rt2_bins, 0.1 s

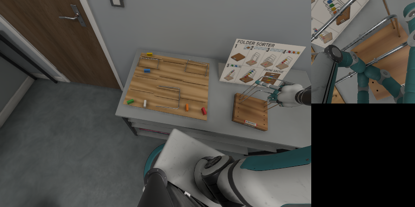R 574 -159 194, 54 16 -83, -82 -10 -56, 1, tips 0 -8 132, 89 -29 145, 6 7 133, -5 7 133, -99 -32 141. Base. Camera -6 216 765, 37 21 -90, 49 -87 0

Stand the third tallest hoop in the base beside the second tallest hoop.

0 128 128 128 126 119 127 250 128 128 128 128 128 128 128 128 128 128 128 128 128 128 128 128 128 128
